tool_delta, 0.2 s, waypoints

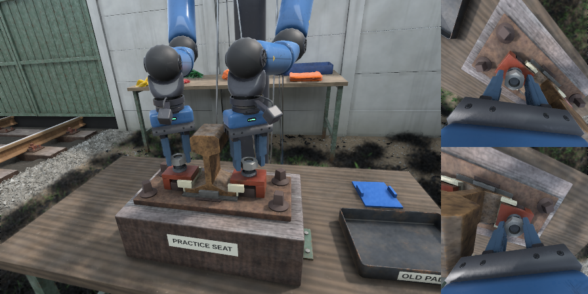R -124 262 549, 0 100 -1, -96 0 -27, 36. L 46 262 505, 0 100 0, -96 0 -26, 47. Base. Camera 486, -3 40 92, 100 7 0

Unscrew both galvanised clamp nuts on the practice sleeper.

R500500500500500500464 L500500500500500500462 B500500500
